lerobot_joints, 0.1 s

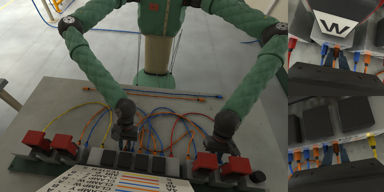R joints 91 22 -103 71 -111 59 -123, 1052 -59 57, 50 2 -87, 3 -100 0, 23. L joints 94 41 -108 76 -106 52 -134, 1043 334 52, 51 1 -86, 3 -100 0, 17. Torso joints 617. Base. Camera 1254 53 764, -59 -8 -81, -15 99 1
{"right_j1.pos": 90.9, "right_j2.pos": 21.8, "right_j3.pos": -103.0, "right_j4.pos": 71.4, "right_j5.pos": -111.0, "right_j6.pos": 59.0, "right_j7.pos": -122.9, "right_grip.pos": 21, "left_j1.pos": 93.6, "left_j2.pos": 40.9, "left_j3.pos": -107.8, "left_j4.pos": 76.1, "left_j5.pos": -105.8, "left_j6.pos": 51.8, "left_j7.pos": -134.3, "left_grip.pos": 15, "t1.pos": 617.5, "forward.pos": 0.0, "left.pos": 0.0, "turn_left.pos": 0.0}

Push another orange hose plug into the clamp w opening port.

{"right_j1.pos": 91.0, "right_j2.pos": 21.9, "right_j3.pos": -103.1, "right_j4.pos": 71.6, "right_j5.pos": -111.0, "right_j6.pos": 59.1, "right_j7.pos": -122.7, "right_grip.pos": 29, "left_j1.pos": 93.6, "left_j2.pos": 40.8, "left_j3.pos": -107.7, "left_j4.pos": 75.9, "left_j5.pos": -105.2, "left_j6.pos": 52.3, "left_j7.pos": -134.7, "left_grip.pos": 29, "t1.pos": 617.5, "forward.pos": 0.1, "left.pos": 0.0, "turn_left.pos": 0.0}
